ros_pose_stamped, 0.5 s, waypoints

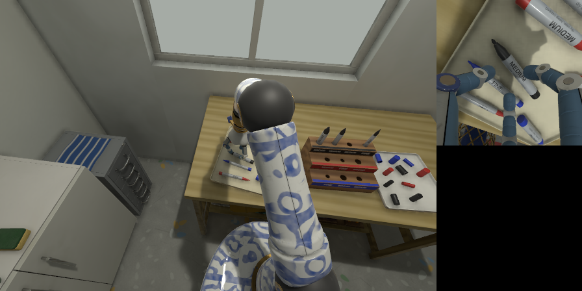R 530 144 54, -1 0 -100, 3 -100 0, 42, tips 0 -29 147, 25 15 146, -25 15 147. Base. Camera 14 161 751, 61 8 -79, 13 -99 0
pose: {position: {x: 0.5299, y: 0.1440, z: 0.0540}, orientation: {x: -1.000, y: -0.017, z: 0.003, w: 0.002}}
gripper: {position: 0.0419}
thumb: {thumb_x: 0.0000, thumb_y: -0.0290, thumb_z: 0.1466}
index: {index_x: 0.0252, index_y: 0.0146, index_z: 0.1464}
middle: {middle_x: -0.0247, middle_y: 0.0146, middle_z: 0.1467}
base: {forward: 0.0000, left: 0.0000, turn_left: 0.000}

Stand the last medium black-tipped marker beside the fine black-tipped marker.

pose: {position: {x: 0.5291, y: 0.1440, z: 0.0213}, orientation: {x: -1.000, y: -0.019, z: 0.003, w: 0.003}}
thumb: {thumb_x: 0.0000, thumb_y: -0.0294, thumb_z: 0.1466}
index: {index_x: 0.0253, index_y: 0.0146, index_z: 0.1464}
middle: {middle_x: -0.0249, middle_y: 0.0146, middle_z: 0.1466}
base: {forward: -0.0001, left: 0.0000, turn_left: 0.000}
